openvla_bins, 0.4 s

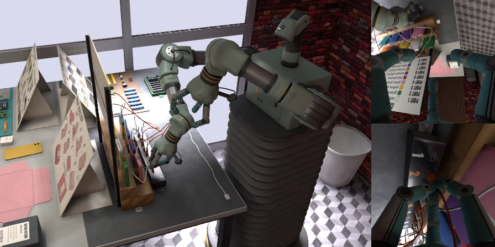R -127 168 1537, -48 73 48, -87 -34 -35, 0, tips 0 -2 145, 10 7 148, -7 5 148. L 9 -24 1150, -38 67 64, 44 74 -51, 61, tips 0 38 141, 34 -19 141, -33 -19 141. Base. Camera 1116, 3 -81 -59

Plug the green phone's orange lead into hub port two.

129 132 132 128 128 128 0 128 128 128 128 128 128 128 128 128 128 128 128 128 128 128 110 128 128 128 128 128 128 128 128 128 128 128 128
